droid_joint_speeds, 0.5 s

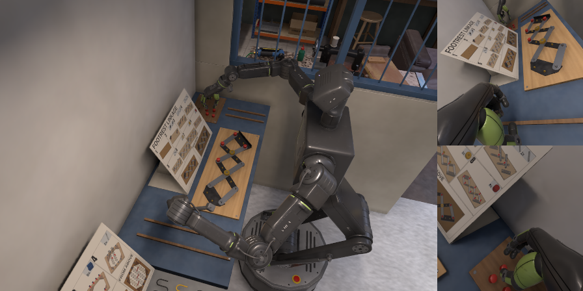R joints 85 68 -90 88 86 -48 4, 554 -373 891, 0 1 -100, 95 31 0, 24, tips 15 27 125, 24 66 126, 7 67 125, -10 40 66, -21 39 59. L joints 43 47 -11 85 -97 100 129, 490 338 920, 0 0 -100, -38 93 0, 18, tips 17 -24 106, 17 -70 108, 6 -43 74, -10 -40 66, -21 -39 60. Torso joints 367. Base. Camera 270 936 1950, 12 -69 -71, -98 -21 4

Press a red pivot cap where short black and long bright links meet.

[-0.16, -0.16, 0.08, -0.64, 0.40, 0.07, -0.67, 0.75, 0.000, 0.000, 0.000, 0.000, 0.000, 0.000, 0.000, 0.000, 0.000, 0.000, 0.000, 0.000, 0.000, 0.000, 0.000, 0.00, 0.00, 0.00, 0.00, 0.00, 0.00, 0.00, 0.81, 0.000, 0.000, 0.000, 0.000, 0.000, 0.000, 0.000, 0.000, 0.000, 0.000, 0.000, 0.000, 0.000, 0.000, 0.000, 0.000, 0.000, 0.000, 0.000]
